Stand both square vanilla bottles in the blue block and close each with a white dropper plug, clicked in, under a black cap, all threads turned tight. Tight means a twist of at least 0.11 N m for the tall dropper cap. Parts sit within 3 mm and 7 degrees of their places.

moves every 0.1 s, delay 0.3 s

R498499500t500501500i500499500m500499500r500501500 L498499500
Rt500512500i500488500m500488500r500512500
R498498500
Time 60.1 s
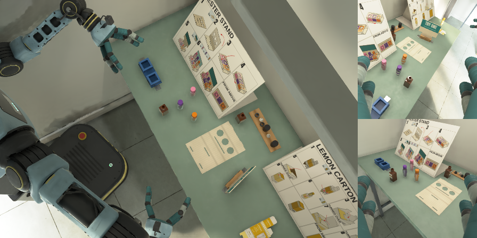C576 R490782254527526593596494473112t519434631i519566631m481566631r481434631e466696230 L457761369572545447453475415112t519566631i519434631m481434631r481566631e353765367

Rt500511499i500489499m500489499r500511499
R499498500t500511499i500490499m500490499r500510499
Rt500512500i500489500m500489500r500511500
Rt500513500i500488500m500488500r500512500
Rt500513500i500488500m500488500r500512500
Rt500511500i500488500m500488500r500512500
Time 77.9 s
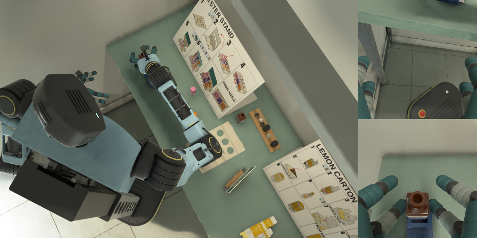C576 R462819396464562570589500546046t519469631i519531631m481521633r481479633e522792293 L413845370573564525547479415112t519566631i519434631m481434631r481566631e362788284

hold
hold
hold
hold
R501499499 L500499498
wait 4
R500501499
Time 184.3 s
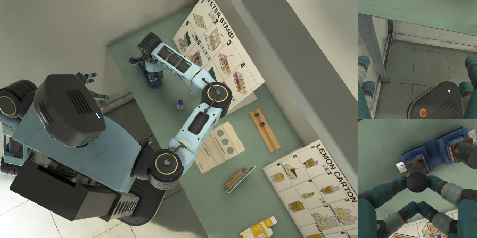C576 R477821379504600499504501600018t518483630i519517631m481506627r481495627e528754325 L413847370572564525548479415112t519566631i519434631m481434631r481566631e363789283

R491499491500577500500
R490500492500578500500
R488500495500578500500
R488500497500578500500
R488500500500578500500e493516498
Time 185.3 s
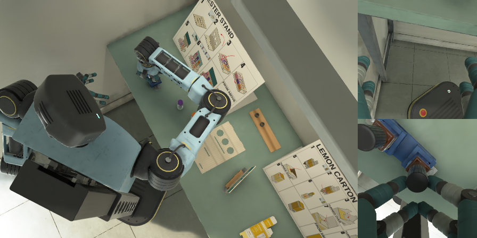C576 R470821375497600497585502447018t518483630i519517631m481506627r481495627e526764323 L413847370572564525548479415112t519566631i519434631m481434631r481566631e362789283

R498499511500578500500i499476489
R501500511500578500500i499476489
R503500511501578499500i499476489
R506500510501578499500i499476489e489514497
R508499508501578500500i499476489
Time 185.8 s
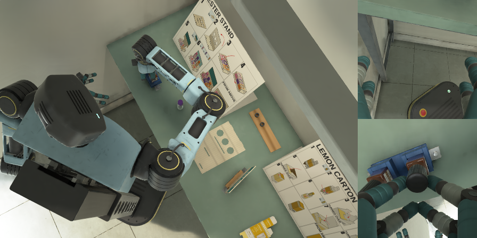C576 R468821379496600501492501400018t518483630i519517631m481506627r481495627e522769323 L413847370572564525548479415112t519566631i519434631m481434631r481566631e362789283

R509499506500578500500i499476489
R511500504500578500500i499476489
R512500502500577500500t501513496i499476489
R511500499500568500500i499476489
R509500498500557500500i498477489
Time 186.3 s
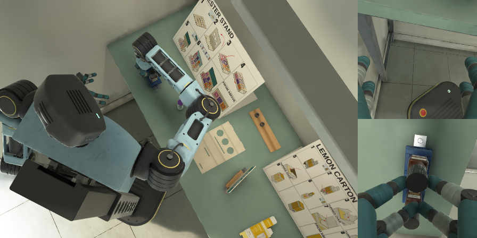C576 R471821383499600504408501461018t518483630i519517631m481506627r481495627e518774321 L413847370572564525548479415112t519566631i519434631m481434631r481566631e363789283

R506499498500537499500i498478489r500509495
R503499498t500513496i499479491m500492496r500508497
Rt500512496i499480491r500507497
R500499498500502500500i499481492m500493497
Rt500511496i499482492m500494497r500506497
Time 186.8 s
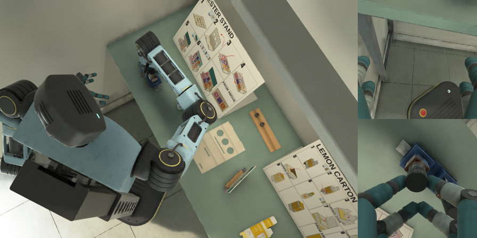C576 R474821383503600503409501540018t519482631i519516630m481506627r481495627e516778320 L413847370572564525548479415112t519566631i519434631m481434631r481566631e363789283

Ri499483493m500495498r500505498
Rt500510497i499483493
R500500499500501500500t500505499i499491497m500497499r500502499
Rt501500500i500499500m500499500r500500499
Rt500498500i500502500m500502500r500498500
Rt500496500i500504500m500504500r500496500
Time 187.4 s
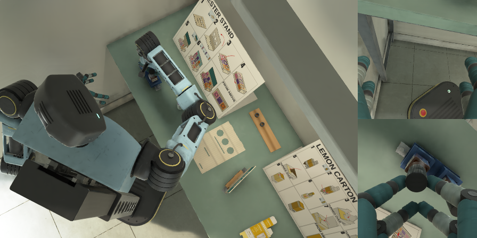C576 R475821383503600503410502544018t519482631i519516631m481507628r481494627e516778320 L413847370572564525548479415112t519566631i519434631m481434631r481566631e363789283

Rt500495500i500506500m500510501r500490502
Rt500495500i500506500m500511502r500488503
Rt499499500i500503500m500510503r500489503
Rm500507502r500492502
R499499499501492500500m500505501r500495501
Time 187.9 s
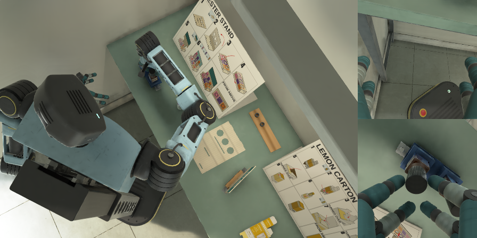C576 R474821383503600503410502544031t519476632i519523631m481515629r481486629e516778320 L413847370572564525548479415112t519566631i519434631m481434631r481566631e363789283

R497499500501479500500
R494499500500462500500
R492499499500446500500r500499500
R490499498500435500500
R490499496500429500500
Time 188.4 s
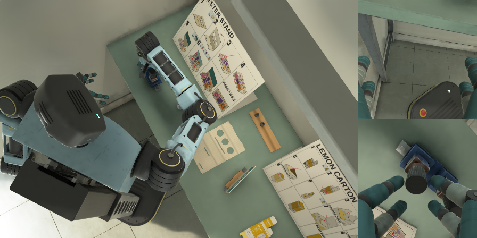C576 R474821383503600503405502533031t518476631i519524631m481522631r481478631e516778320 L413847370572564525548479415112t519566631i519434631m481434631r481566631e363789283

R490500494500426500500
R491500493500426500500e507490503
R493500491500426500500
R494499489500426500500
R496499488500425500500
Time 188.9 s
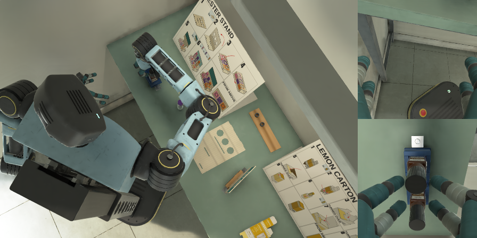C576 R470821383500600504417502444031t518476631i519524631m481523631r481477631e519773322 L413847370572564525548479415112t519566631i519434631m481434631r481566631e363789283

R498499487500425500500
R501499488500426500500
R504499488500426500500
R506499489500426500500
R508500490500426500500
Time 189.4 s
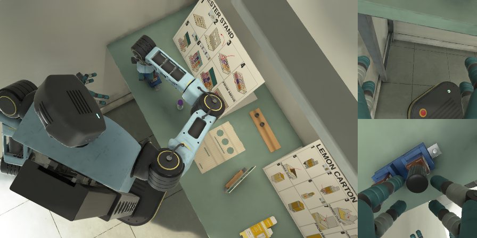C576 R468821379496600502506502400031t518476631i519524631m481523631r481477631e522768323 L413847370572564525548479415112t519566631i519434631m481434631r481566631e362789283

R509500492500426500500
R510499494500426500500
R511499496500425500500
R512499498500425500500
R511499501500425500500
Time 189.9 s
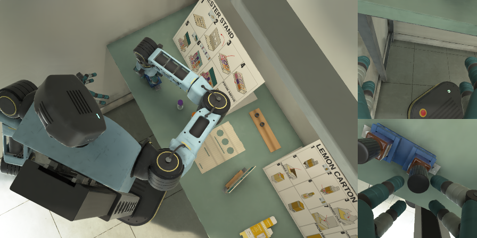C576 R470821375497600498593502464031t518476631i519524631m481523631r481477631e527762323 L413847370572564525548479415112t519566631i519434631m481434631r481566631e362789283

R511500503500426500500
R510499505500426499500
R509500507500426499500
R506499509500426499500
R504499510500426500500
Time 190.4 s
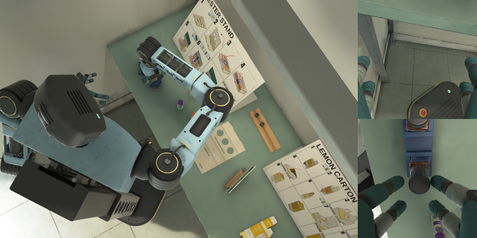C576 R475821375501600497578502562031t518476631i519524631m481523631r481477631e529756324 L413847370572564525548479415112t519566631i519434631m481434631r481566631e362789283

R502499510500430500500
R501499508500439500500
R500499506500455500500
R500500503500474500500
R499500501500488500500
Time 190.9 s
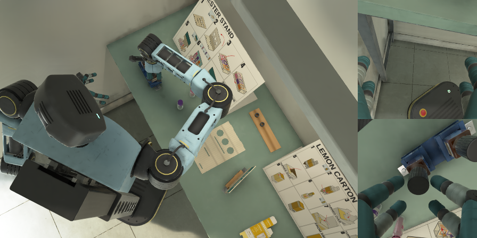C576 R477821379503600499499501600031t518476631i519524631m481523631r481477631e528753326 L413847370572564525548479415112t519566631i519434631m481434631r481566631e363789283

hold
R500499499
R500499499
Rt500506499i500495500m500496500r500504500
hold
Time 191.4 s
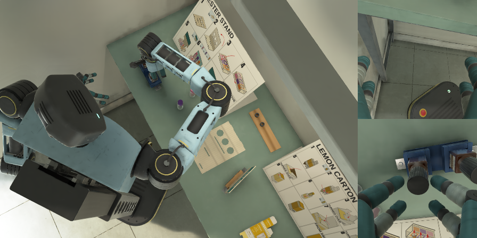C576 R477821380504600500468501595031t518476631i519524631m481523631r481477631e527752327 L413847370572564525548479415112t519566631i519434631m481434631r481566631e363789283

Rt500506500i500495500m500496500r500504500
Rt500504500i500495500m500496500r500504500
Rt501500500i500498500m500499500r500501500
Rt500511495i500481492m500483493r500517493
Rt500522489i500466482m500469483r500531483
Rt500525487i500462477m500467479r500533479
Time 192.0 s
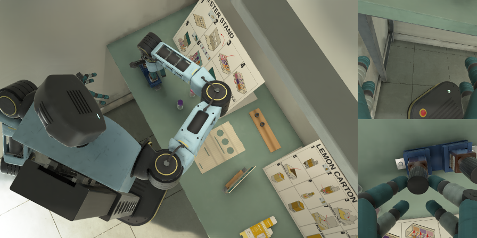C576 R477821380504600500468501595021t518482631i519520632m481518631r481482631e527752327 L413847370572564525548479415112t519566631i519434631m481434631r481566631e363789283

R500499498500502500500t500523489i500465479m500480487r500521487
R500499496500514500500i500465480m500480488r500520488
R501499494500529500500t500521490i500466481m500481489r500519489e502506497
R501500492500547500500t500521491i500467482m500482490r500518490e503509495
R500500489500560500500t500520491i500468483m500483490r500517490
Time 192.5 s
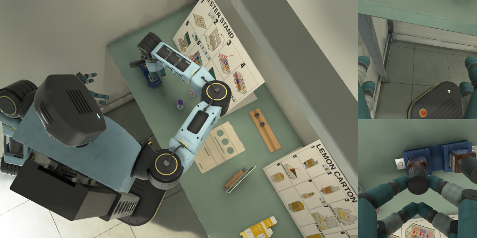C576 R477821380504600500469501595017t518484630i519518631m481505626r481495626e527752326 L413847370572564525548479415112t519566631i519434631m481434631r481566631e363789283

R498500488500569500500t500519492i500469484m500484491r500516491
R496500488500573500500t500518492i500470485m500485492r500515492
R493500490500574500500t500518493i500471486m500486493r500514493
R491499491500574500500t500517493i500472486m500487493r500513493
R490499493500574500500i500473487
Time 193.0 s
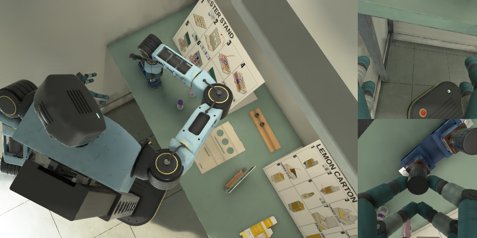C576 R476821377503600498539501592018t518484630i519518631m481505626r481495626e529755324 L413847370572564525548479415112t519566631i519434631m481434631r481566631e363789283

R489499495500574500500t500516494i500474488m500489494r500512494
R489500497500575500500t501515495i500475489m500490495r500510495
R488500500500575500500i500476489
R489500502500575500500t500514494i500477490m500491495r500509495
R490500504501574500500t500513495i500479491m500493496r500507496e492516498
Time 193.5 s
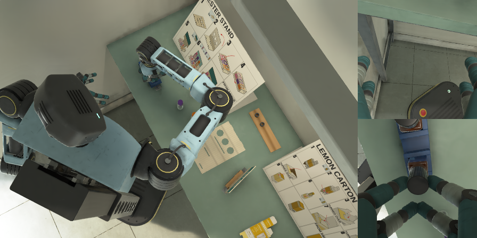C576 R473821374500600496597501523018t518484630i519518631m481505627r481495627e528759323 L413847370572564525548479415112t519566631i519434631m481434631r481566631e363789283

R492500506501574500500t500512495i500480492m500494497r500506497
R493499508501574500500t500511496i500481493m500495498r500505498
R495499509500574500500
R497500510500575500500
R499500510501575500500
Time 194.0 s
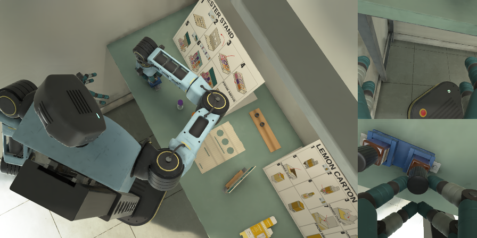C576 R469822376497600499569501428018t518484631i519518631m481506627r481494627e525764323 L413847370572564525548479415112t519566631i519434631m481434631r481566631e363789283

R501500510501574500500i500482493m500496498r500505498
R504499509501574500500t500510496r500504498
R506499509501574500500
R508499507500575500500
R509500505500575500500e491515494
